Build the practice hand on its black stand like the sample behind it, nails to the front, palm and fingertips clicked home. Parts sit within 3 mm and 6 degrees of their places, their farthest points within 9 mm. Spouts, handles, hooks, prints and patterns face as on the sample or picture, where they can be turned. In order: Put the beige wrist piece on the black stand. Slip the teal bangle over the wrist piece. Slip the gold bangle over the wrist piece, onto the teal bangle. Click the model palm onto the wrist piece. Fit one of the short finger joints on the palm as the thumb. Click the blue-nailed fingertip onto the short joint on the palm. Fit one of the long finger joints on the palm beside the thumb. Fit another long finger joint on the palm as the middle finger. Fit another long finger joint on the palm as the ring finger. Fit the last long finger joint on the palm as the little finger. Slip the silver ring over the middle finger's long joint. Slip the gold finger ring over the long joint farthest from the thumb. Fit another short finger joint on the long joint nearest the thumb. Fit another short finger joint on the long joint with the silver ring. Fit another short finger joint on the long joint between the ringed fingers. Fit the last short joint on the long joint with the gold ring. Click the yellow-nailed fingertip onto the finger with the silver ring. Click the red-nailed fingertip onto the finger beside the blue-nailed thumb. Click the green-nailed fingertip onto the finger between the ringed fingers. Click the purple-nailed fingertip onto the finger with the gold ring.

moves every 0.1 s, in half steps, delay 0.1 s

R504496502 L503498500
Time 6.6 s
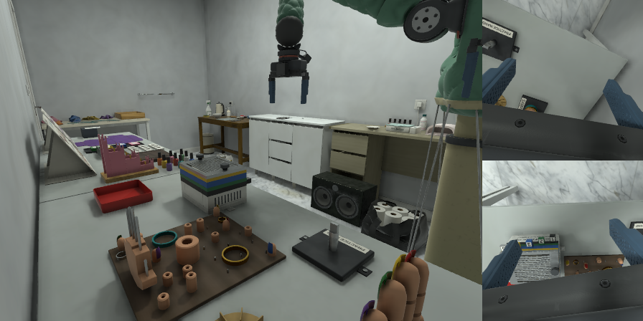C516 R538510468500600500575500434110e569378564 L611504355500600500575500434110e690349346

B502497500
R503496500 B507490500
B514481500
R496502501 B521472501
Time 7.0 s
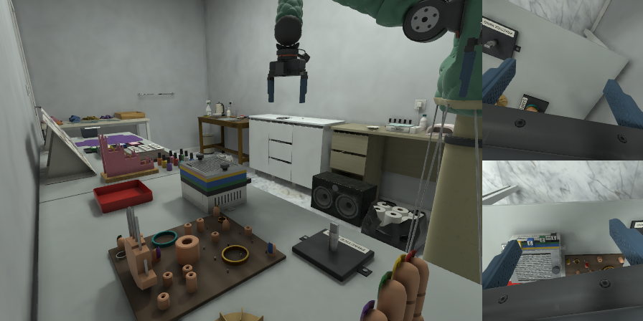C516 R536509469500600500575500434110e567378565 L608503356500600500575500434110e688349346

B525466501
B528463500
B529461500
B527464501
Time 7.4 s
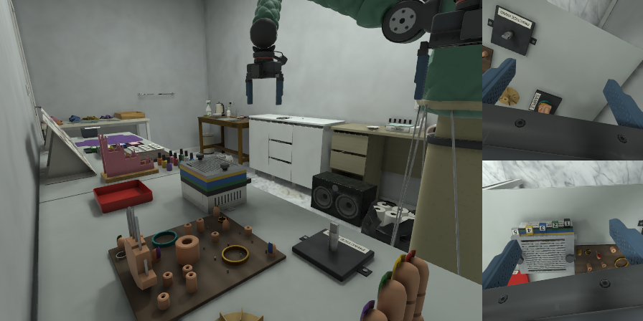C516 R516511470501600500575499434110e550379566 L588504357501600500575499434110e670350347

B524468501
B517477500
B511486500
hold
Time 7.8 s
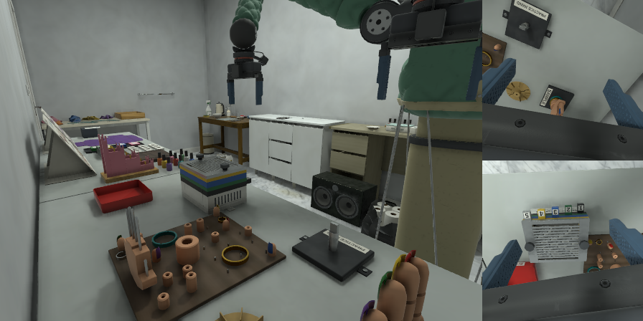C516 R502511471501600500575500434110e534377567 L575504358501600500575500434110e656349348

hold
hold
hold
hold
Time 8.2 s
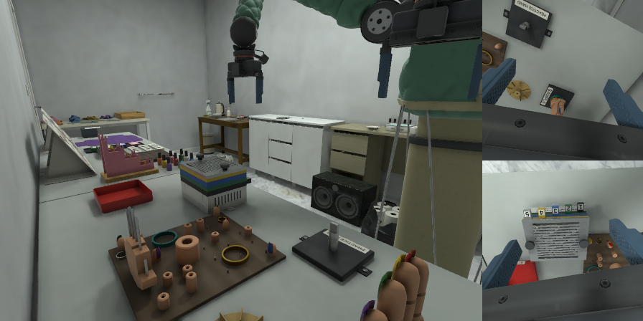C516 R503509470500600500575500434110e533377567 L575503358500600500575500434110e655349348

R497502503 L496500501
Re488530510
R506494500e486554530
Re486572539
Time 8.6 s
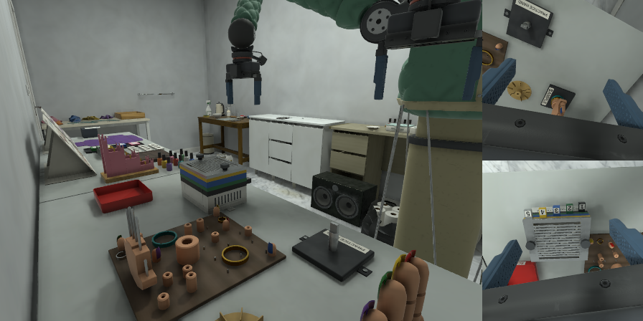C516 R501511471501600500575500434110e532379568 L574504358500600500575500434110e654349348

Re484576537
Re484578534
Re485576531
Re485578529
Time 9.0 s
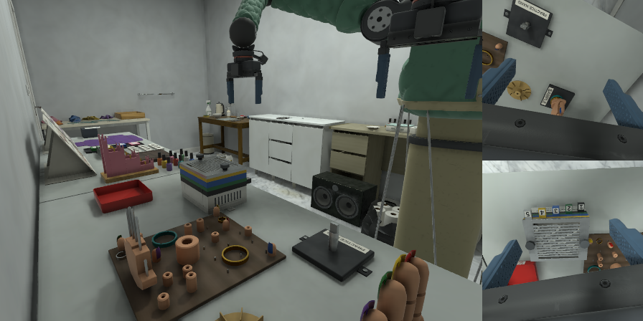C516 R502510471500600500575500434110e531391577 L575503358500600500575500434110e654349348

Re486576527
Re488576523
Re490570519
Re491570521
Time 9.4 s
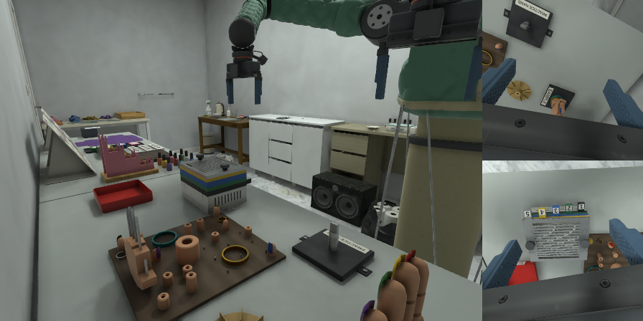C516 R502510471501600500575500434110e531403583 L574504358500600500575500434110e654349348

Re490570516
Re490566513
Re491564511
Re492556509
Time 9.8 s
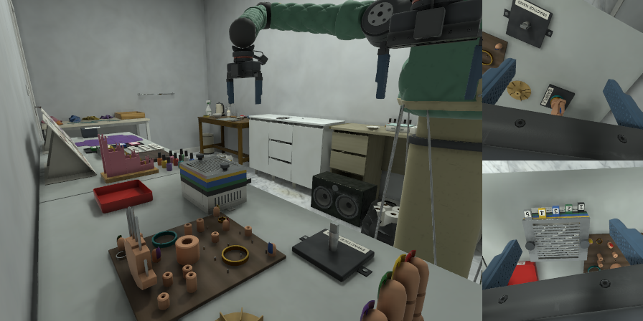C516 R502510471500600500575500434110e531413587 L575503358500600500575500434110e654349348

Re492550506
Re491550502
Re493546504
Re492546499
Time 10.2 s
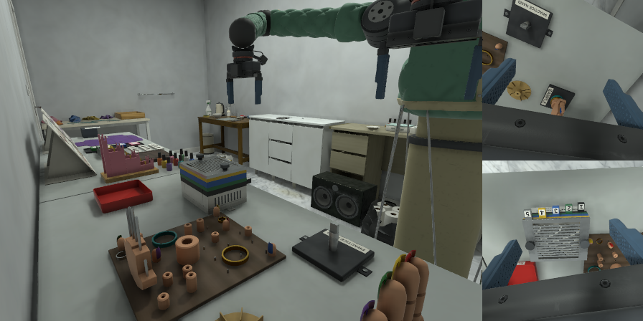C516 R502510471501600500575500434110e531420589 L574504358500600500575500434110e654349348

hold
Re493540501
hold
Re493534498
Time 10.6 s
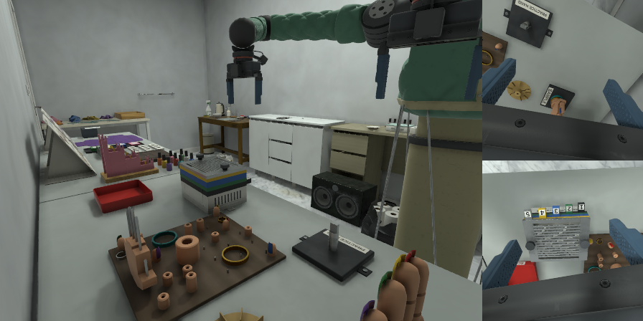C516 R502510471500600500575500434110e531426591 L574504358500600500575500434110e654349348

hold
Re493532498
hold
Re493530498
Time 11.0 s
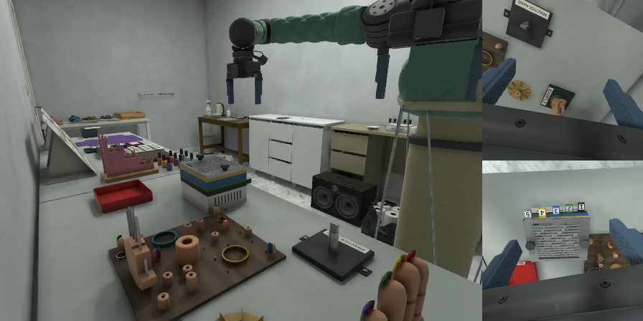C516 R502510471500600500575500434110e531429591 L574503358500600500575500434110e654349348

hold
Re493528498
hold
Re492524494
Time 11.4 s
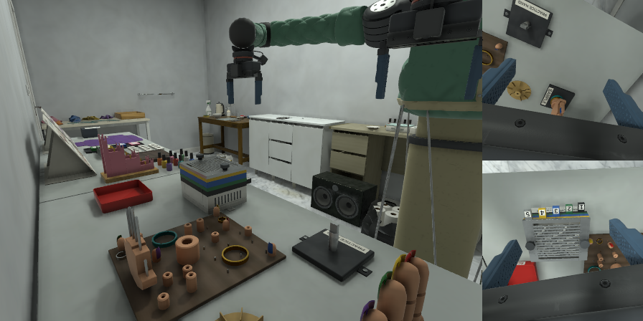C516 R502510471500600500575500434110e531433592 L574503358500600500575500434110e654349348

hold
Re492520494
hold
Re492520494
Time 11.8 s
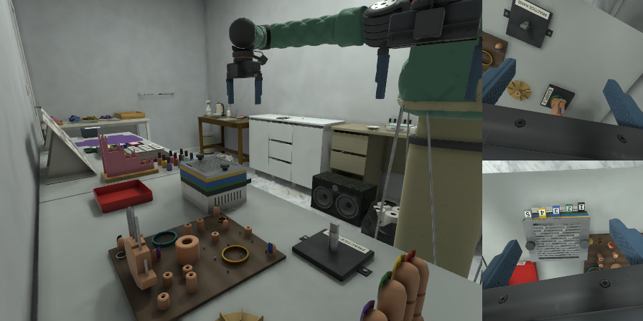C516 R502510471500600500575500434110e531436592 L574503358500600500575500434110e654349348

hold
Re492520494
hold
Re492518494
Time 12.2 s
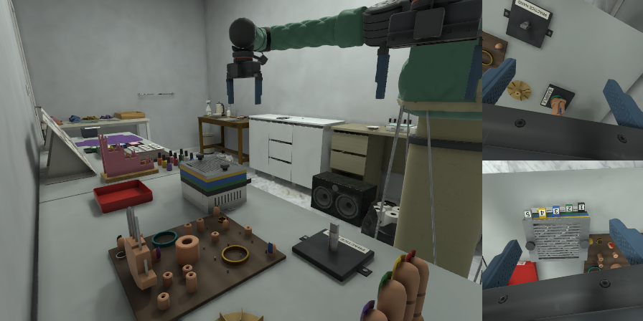C516 R502510471500600500575500434110e531438593 L574504358500600500575500434110e654349348

hold
Re492516494 Le488514495
hold
Re494514492 Le486512493
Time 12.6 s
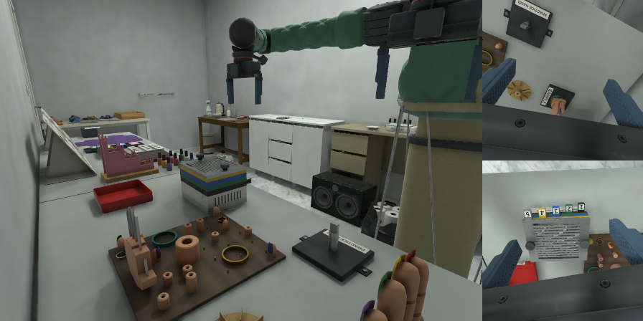C516 R502510471500600500575500434110e532441593 L574503358500600500575500434110e655350348

hold
Re494514492 Le486512493
hold
Re494514492 Le486512493
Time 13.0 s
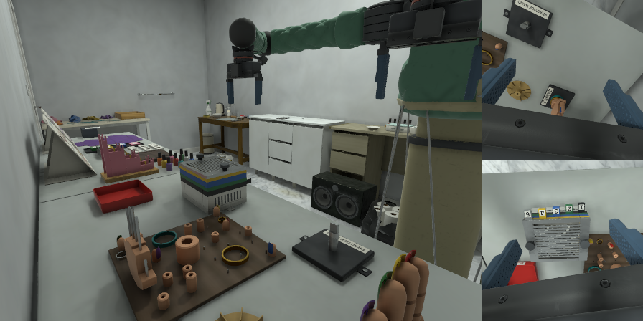C516 R502510471500600500575500434110e532443593 L574504358500600500575500434110e655350348

hold
hold
Re494512492 Le488514495
hold
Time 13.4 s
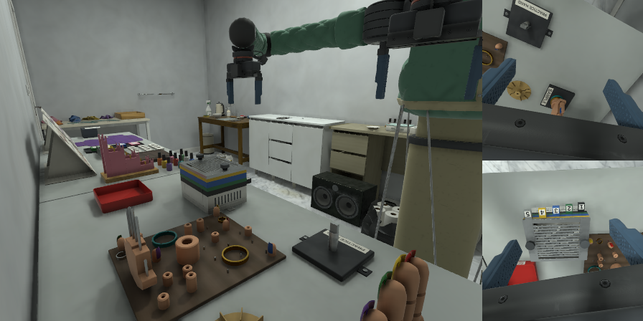C516 R502510471500600500575500434110e532444593 L574504358500600500575500434110e654349347

Re495514494
Le486508502
Re494512492 Le483510501
hold
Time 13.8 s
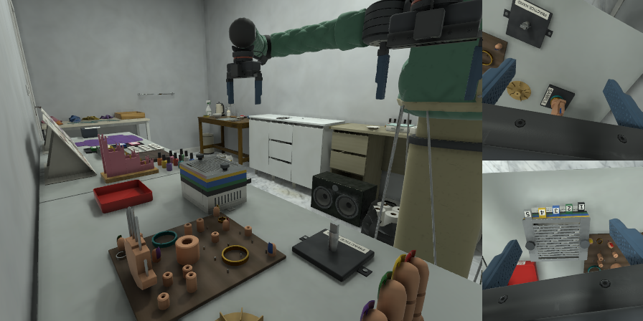C516 R502510471500600500575500434110e532447593 L574503358500600500575500434110e655350348

Re495518491
hold
hold
hold
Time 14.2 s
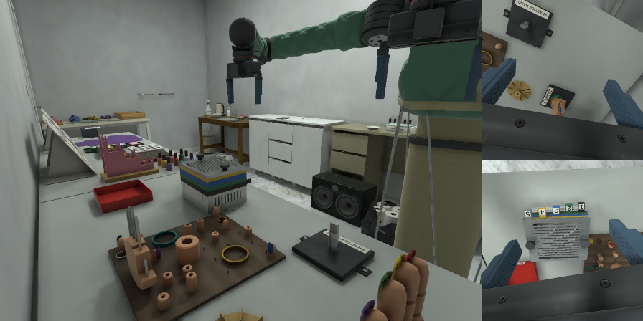C516 R502510471500600500575500434110e532450593 L574504358500600500575500434110e654349348

hold
R497508481500500500460 L508488519e497510490
R491520458500500500460 L515478540e507508484
R483532433500500500460 L521470561e516508476
R477540420500500500468 L522464576e520514465
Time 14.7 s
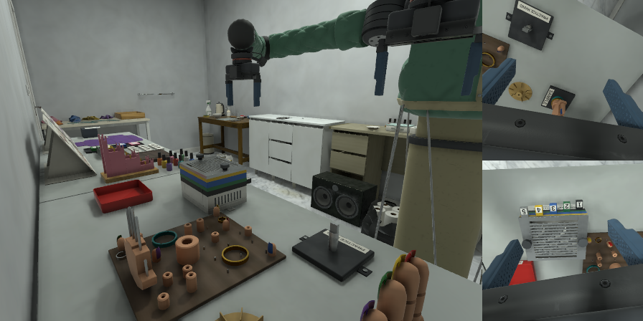C516 R501513467501600500575500434095e528448589 L576501362500600500575500434110e656349347

R474546411 L524458584e522520458
R475548409 L527456587e516524460
R475548409 L528456592e505508488
R474546411e441472387 L528454592e494486521
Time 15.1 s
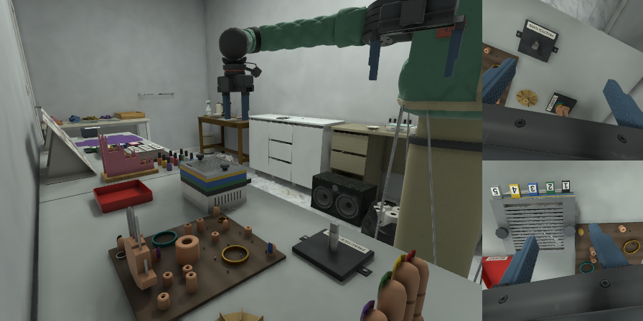C516 R495523449501600501575500434063e514441570 L580494379500600500575500434110e663350341

R473546413e445476384 L527454593e488476539
R473548410e449482378 L526454596e489474543
R475548409e454494379 L526458589e488480539
R475548406e460500376 L525460579e492482533
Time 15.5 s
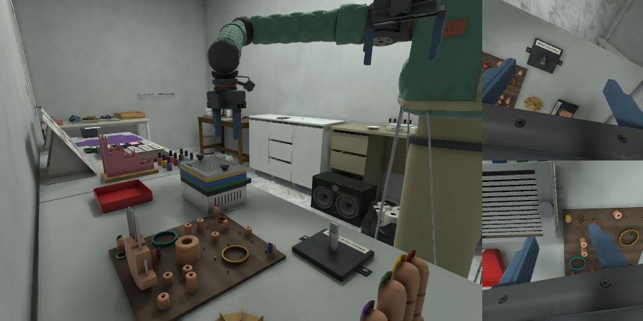C516 R489533430501600500575500434063e503436548 L585485398500600499575500434110e663343349

R475548406e467506378 L521470558e488490523
R475548409e474512383 L515478540e488498513
R473548407e478518382 L508488522
R473546410e484526385
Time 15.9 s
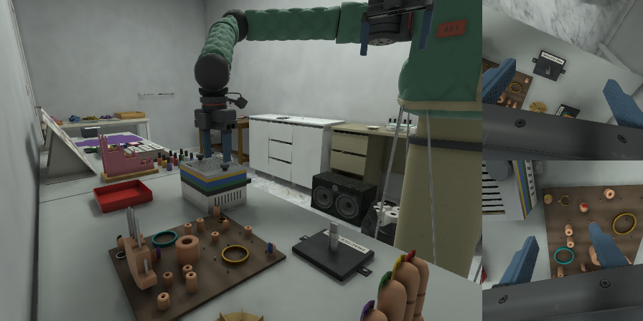C516 R483545410501600501575500434063e497436524 L588479411500600500575500434110e664338356

R473546410e489530388 L504496502
R473546410e493534387
R473546410498500504500e501540387
R476548413e504544384 L504498502
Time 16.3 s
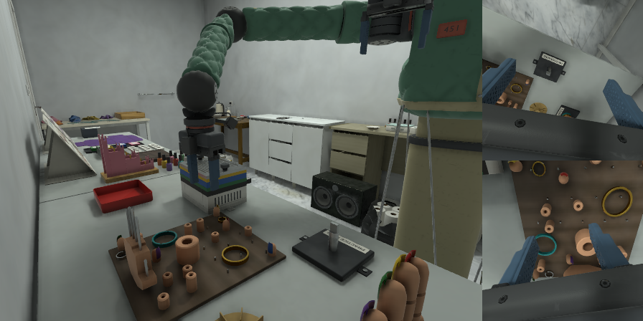C516 R476555390501600500575499434063e494441502 L588478412500600500575500434110e664337357

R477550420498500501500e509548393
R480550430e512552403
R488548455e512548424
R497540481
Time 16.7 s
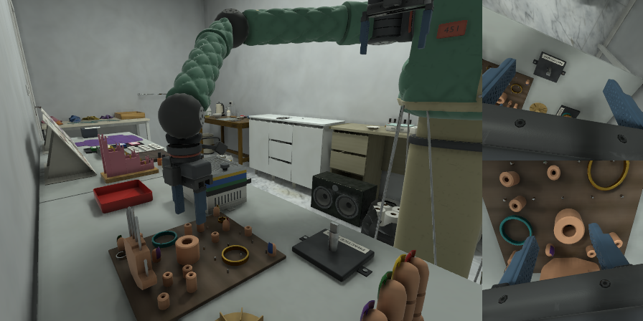C516 R471567373500600500575500434063e495449482 L589478412500600500575500434110e664337357

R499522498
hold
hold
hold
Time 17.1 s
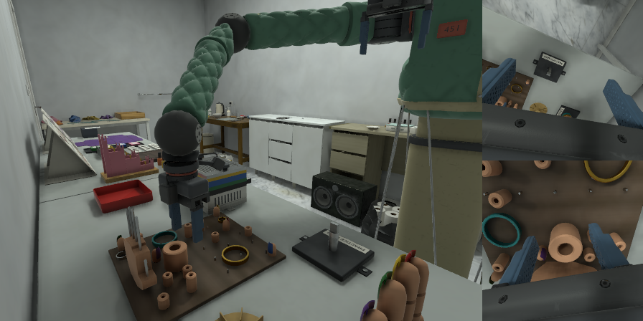C516 R470573371500600500575500434063e496452478 L588478412500600500575500434110e664337357

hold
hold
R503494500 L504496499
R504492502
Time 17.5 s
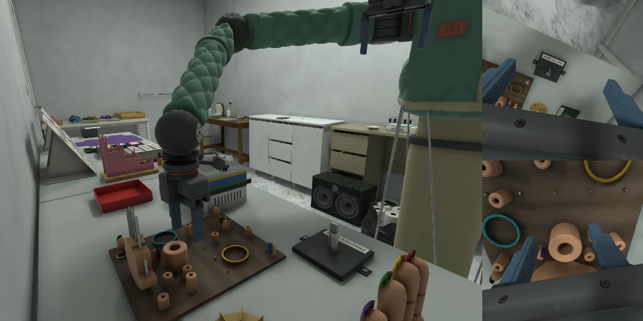C516 R470573370500600500575500434063e496452477 L589478412500600500575500434110e664337357

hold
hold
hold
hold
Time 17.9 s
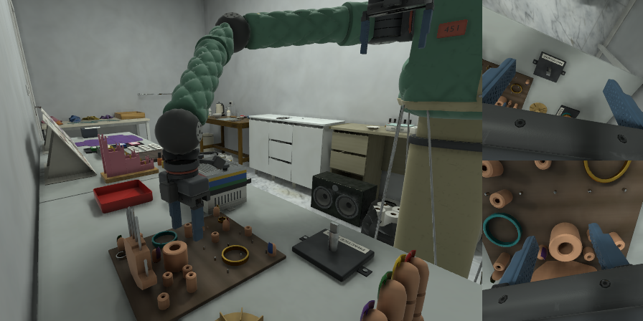C516 R470572371500600500575500434063e496452478 L589478412500600500575500434110e664337357

R498496494500472500500
R492496488501444502500
R490498488501432502500e507524468
R491500489500432500500e508516472
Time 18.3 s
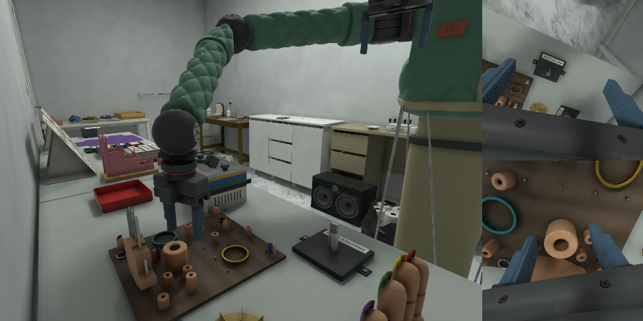C516 R469573369500600500590500456063e496453477 L589478412500600500575500434110e664337357

R494500492500432500500
R494500492500430500500
R496502493500432500500
R496504493498430501500e506526474
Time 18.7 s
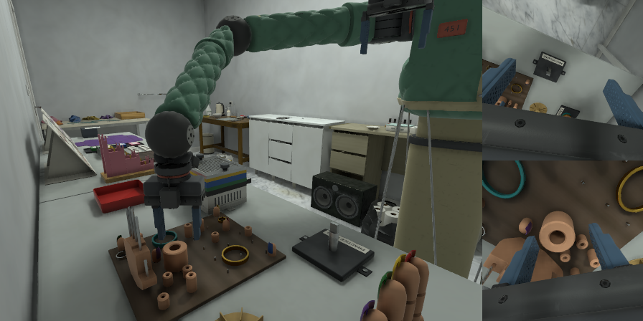C516 R467574367500600500600500504063e497455475 L589478412500600500575500434110e664337357

R495506494500432503500e508522475
R495510494501434502500e509524471
R498518494500446500500e510532468
R499524496500462500500e511534470
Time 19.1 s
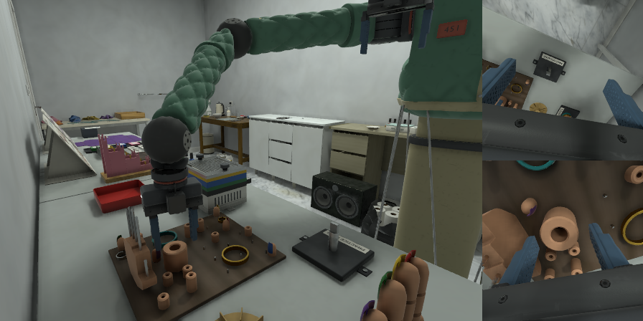C516 R465576366500600500586500550063e497457473 L589478412500600500575500434110e665337357

R499528498500480500500
R502526499
R504516502
hold
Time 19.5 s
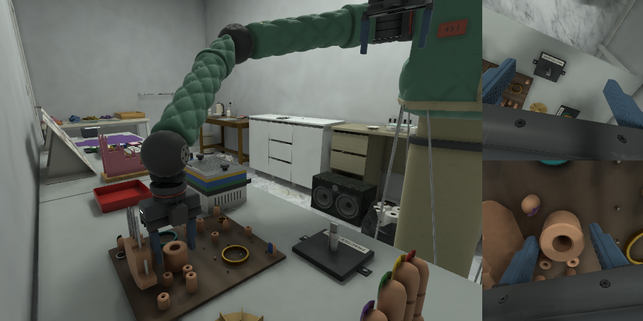C516 R465583365500600500579500561063e499462470 L589478412500600500575500434110e664337357

hold
hold
hold
hold
hold
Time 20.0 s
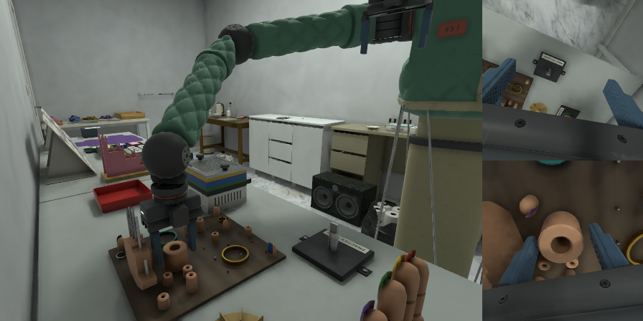C516 R465583365500600500579500561063e499462470 L589478412500600500575500434110e664337357

hold
R503494500500498500460
R503494500498498501460
R503496503498500501460
R503496503
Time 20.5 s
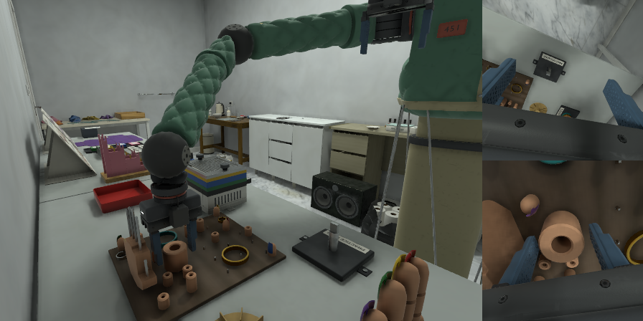C516 R465583365500600499579501561053e499462470 L589478412500600500575500434110e664337357

R503496500501500502490
R503496500501500502490
R506484500500500500490
R507462502
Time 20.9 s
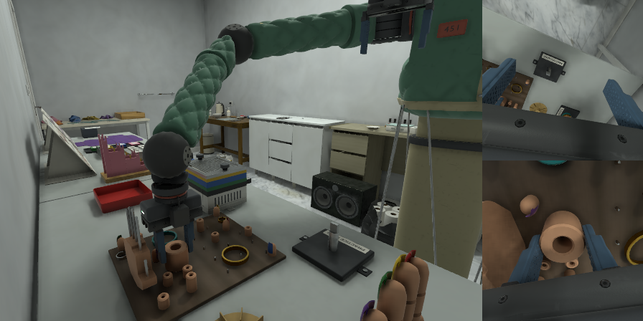C516 R465583365499600500579501561049e499462470 L589478412500600500575500434110e664337357

R520438502e496476498
R542424506e493462511
R570426508e493462516
R593448510e496476517
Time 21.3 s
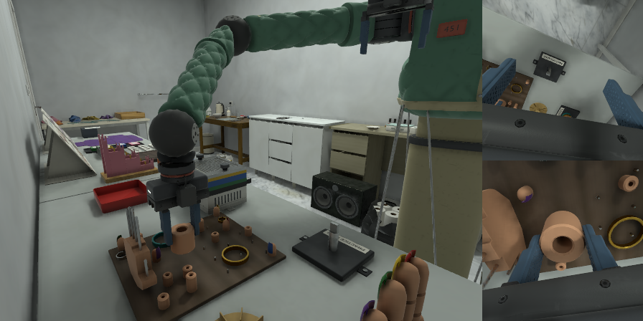C516 R470570366499600499579501561049e497455475 L589478412500600500575500434110e664337357

R604470514e498488510
R608480513502500499500e499492498
R611486513e500492497
R610486512
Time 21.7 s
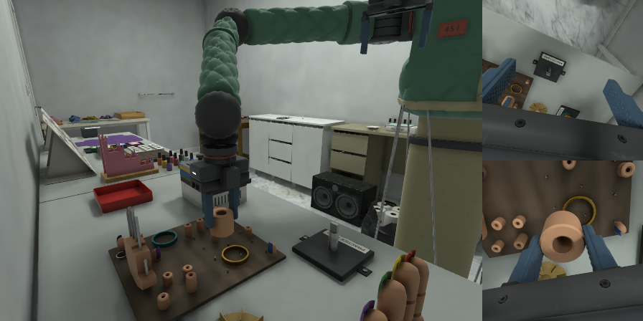C516 R492565369499600499579501561049e496448480 L589478412500600500575500434110e664337357

R610482514
R611488516
R611484513e501498486
R613484512e503496476 Le494518487
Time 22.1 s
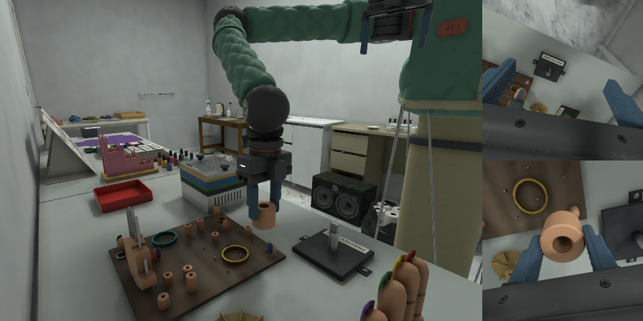C516 R515562372499600500579501561049e495446482 L589478412500600500575500434110e664337357

R610484512e503498476
R610480512e505498469
R610490514
R604488514500498500500
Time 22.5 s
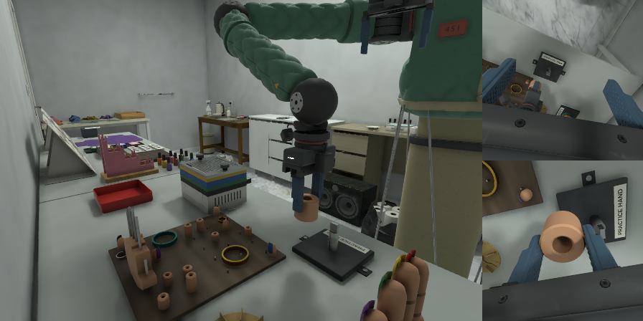C516 R537559374499600500579501561049e496444478 L589478412500600500575500434110e664337357

R583500511
R549520505
R523526502
hold
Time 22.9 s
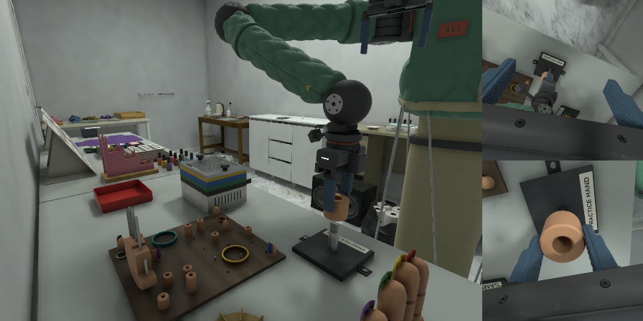C516 R551562376499600500579501562049e497446473 L589478412500600500575500434110e664338357

R501500502
hold
hold
R504500499
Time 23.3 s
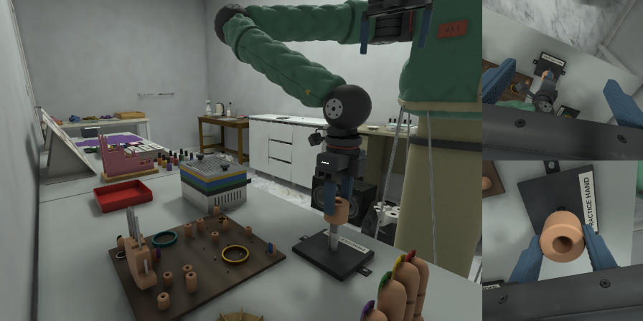C516 R551563376500600500579501562049e497448472 L589478412500600500575500434110e664338357

R503502497
R500506497
R502506499e502504490
R503512500
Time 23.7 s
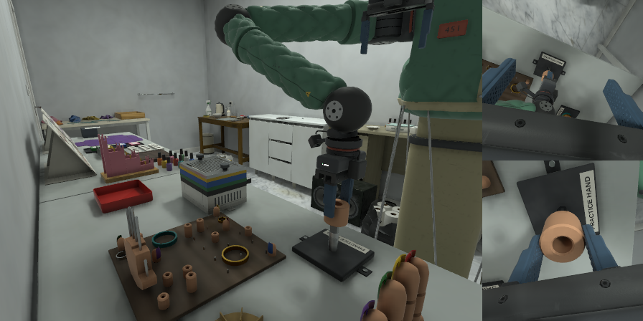C516 R551564376500600500579501562049e497448472 L589478412500600500575500434110e664338357

R503516500
R504526502
R503526500
R503530500
